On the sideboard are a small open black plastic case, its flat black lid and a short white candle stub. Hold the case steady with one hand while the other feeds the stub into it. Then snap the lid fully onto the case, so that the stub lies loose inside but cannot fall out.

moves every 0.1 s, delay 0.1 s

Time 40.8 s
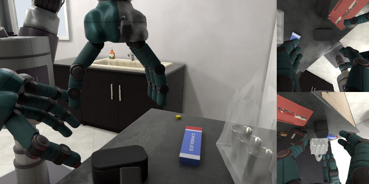C516 R456564374570566526475489596129t500420732i537578734m500577735r463661709e299452363 L485543388500600499404500473190t500610732i537392735m500392734r463392735e450406484

R496485500500499502500r500504496
R499491501500499501500
R500495501
L500498502
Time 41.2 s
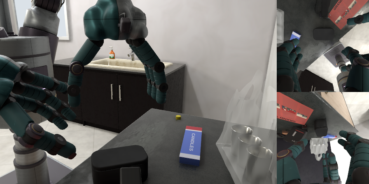C516 R455559374568568526474489596129t500420732i537578734m500577735r463661709e299444364 L485542389500600500404500473190t500610732i537392735m500392734r463392735e450406484

hold
R500498502
hold
R500498502
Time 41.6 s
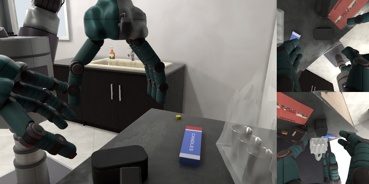C516 R455559373568568527474489596129t500420732i537578734m500577735r463661710e299444364 L485542389500600500404500473190t500610732i537392735m500392734r463392735e450406484

hold
R500498502
hold
hold
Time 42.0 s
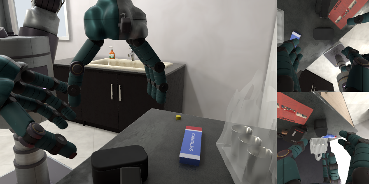C516 R455559374568568527474489596129t500420732i537578734m500577735r463661710e299444364 L485542389500600500404500473190t500610732i537392735m500392734r463392735e450406484

hold
hold
hold
hold
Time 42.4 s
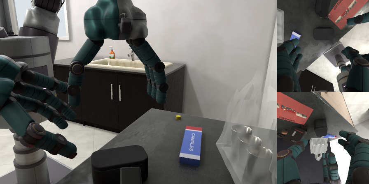C516 R455559374568568527474489596129t500420732i537578734m500577735r463661710e299444364 L485542389500600500404500473190t500610732i537392735m500392734r463392735e450406484

done
